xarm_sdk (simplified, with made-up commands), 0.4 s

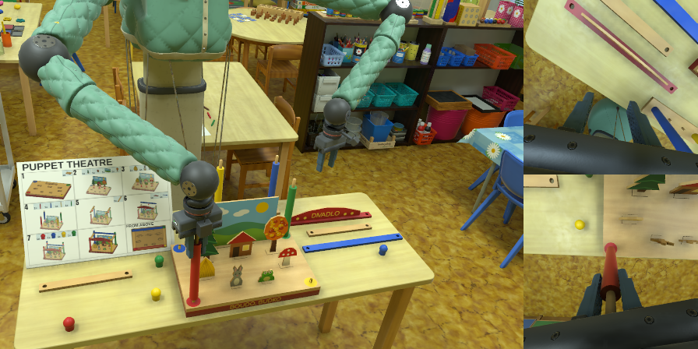R 930 -151 215, -1 0 -100, -23 97 0, 23. L 568 402 184, 0 0 -100, 35 -94 0, 50. Camera 1790 -391 1006, -77 35 -53, 35 93 11
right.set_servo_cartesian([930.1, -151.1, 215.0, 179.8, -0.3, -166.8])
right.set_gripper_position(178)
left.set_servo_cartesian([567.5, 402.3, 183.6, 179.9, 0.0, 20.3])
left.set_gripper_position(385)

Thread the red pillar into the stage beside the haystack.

right.set_servo_cartesian([929.5, -150.9, 207.5, 179.8, -0.3, -166.8])
right.set_gripper_position(3)
left.set_servo_cartesian([567.5, 402.3, 183.5, 179.9, 0.0, 20.3])
